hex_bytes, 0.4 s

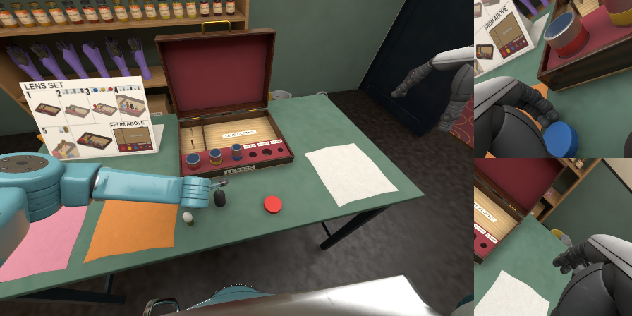R 369 214 313, 0 100 0, -14 0 99, 96, tips 15 -12 123, 21 106 124, 4 106 125. L -162 568 293, 0 100 0, 72 0 -69, 55, tips 15 -12 125, 21 -82 125, 4 -82 125. Base. Head -8 50. Camera 585, 0 77 64, 100 0 0

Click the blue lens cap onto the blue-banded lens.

8008008008008008000008008008008008008008008008008008008008008008008187FE7EC80080081A804800812801800800800800800
